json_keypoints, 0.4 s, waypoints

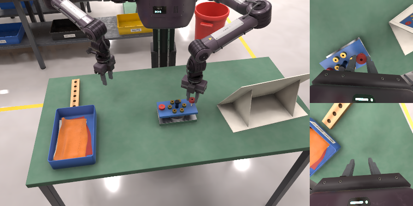R 322 -305 1020, 0 1 -100, -87 49 1, 42. L 435 111 976, 0 0 -100, 48 88 0, 30. Base. Camera 1329 -88 1872, -70 1 -72, 3 100 -1
{"right": {"points": [322.0, -306.3, 1140.2, 348.6, -320.4, 1020.0, 294.7, -290.0, 1020.4]}, "left": {"points": [434.3, 110.8, 1095.8, 446.9, 132.4, 975.8, 422.8, 88.7, 975.8]}, "base": [0.0, 0.0, 0.000]}

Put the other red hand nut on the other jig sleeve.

{"right": {"points": [322.7, -305.8, 1140.0, 349.0, -320.4, 1019.8, 295.2, -289.8, 1020.2]}, "left": {"points": [434.4, 112.3, 1095.2, 439.4, 121.0, 975.2, 429.6, 103.5, 975.2]}, "base": [-0.2, 0.1, -0.001]}
